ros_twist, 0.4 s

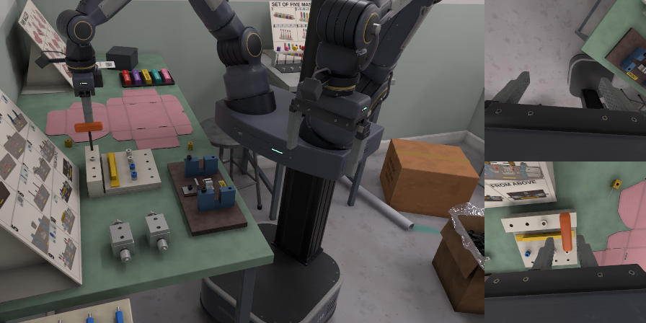R 516 -318 159, 0 0 -100, -48 -87 0, 34. L 433 317 287, 0 0 -100, 0 -100 0, 110. Base. Camera 995 594 633, -67 -53 -52, -66 75 7

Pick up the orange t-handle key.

right_twist: {linear: {x: 0.003, y: -0.008, z: -0.008}, angular: {x: 0.00, y: 0.00, z: 0.00}}
right_gripper: {position: 0.034}
left_twist: {linear: {x: 0.000, y: 0.000, z: 0.000}, angular: {x: 0.00, y: 0.00, z: 0.00}}
left_gripper: {position: 0.110}
cmd_vel: {linear: {x: 0.000, y: 0.000}, angular: {z: 0.000}}
